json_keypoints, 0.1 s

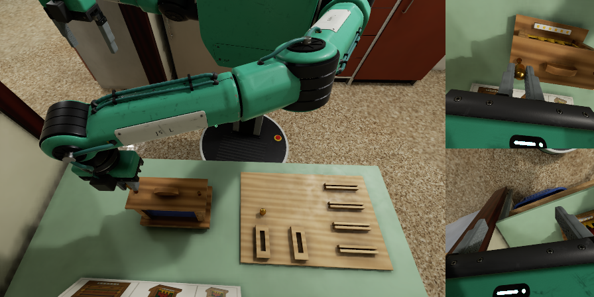R 345 -388 336, 0 0 -100, 0 100 0, 110. L 640 -186 196, -1 0 -100, -22 98 1, 17. Base. Camera 768 82 656, -51 -15 -85, -25 97 -2
{"right": {"points": [345.2, -387.8, 456.0, 345.0, -452.7, 335.9, 345.0, -322.7, 336.1]}, "left": {"points": [640.4, -186.7, 315.6, 635.6, -168.0, 195.7, 643.6, -204.2, 195.5]}, "base": [0.0, 0.0, 0.000]}

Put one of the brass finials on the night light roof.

{"right": {"points": [345.4, -387.6, 456.0, 345.2, -452.5, 335.9, 345.1, -322.5, 336.0]}, "left": {"points": [640.3, -186.6, 312.6, 637.7, -176.4, 192.6, 641.9, -196.2, 192.6]}, "base": [0.0, 0.1, 0.000]}
